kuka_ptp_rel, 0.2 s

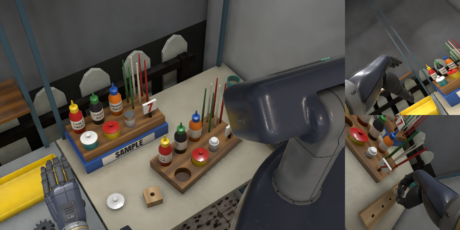R joints 91 16 -18 105 40 -98 -70, 276 -527 131, 3 -22 -98, 99 12 0, 24, tips 15 25 124, 24 65 126, 6 64 124, -10 42 56, -22 42 51. L joints -46 -9 41 111 82 -24 -71, 508 79 254, 75 -44 -50, -43 25 -87, 96, tips 15 12 123, 21 -106 124, 4 -106 125, -13 -107 122, -28 -104 102. Torso joints 640. Base. Camera 2 336 1070, 39 -54 -75, -81 -59 0

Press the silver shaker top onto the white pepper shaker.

R: PTP_REL {A1 -1.22, A2 -3.01, A3 -1.03, A4 6.46, A5 1.91, A6 -5.58, A7 -1.80}
R: GRIP(9.5)
